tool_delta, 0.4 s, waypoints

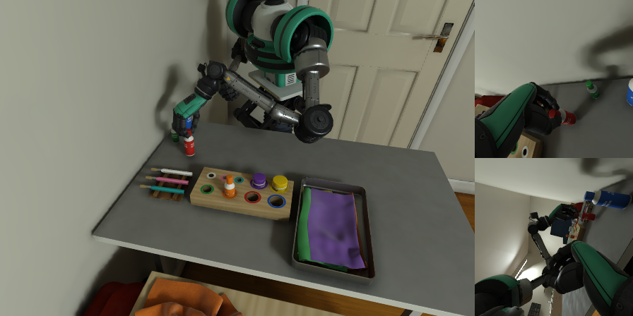R 6 464 1071, 69 -48 -53, -54 14 -83, 18, tips 15 30 125, 21 63 125, 4 63 125, -13 63 121, -28 66 110. L -159 528 822, 0 100 0, 92 0 38, 12, tips 16 -33 124, 21 -59 124, 3 -61 125, -13 -55 122, -27 -57 109. Base. Camera 630, 1 61 79, 100 -1 0

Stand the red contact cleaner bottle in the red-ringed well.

R500500500t500500500i500500500m500500500r500499500l500499500 L486505463500500500488t500491498i500504499m501505498r500500500l500499500 B500500500
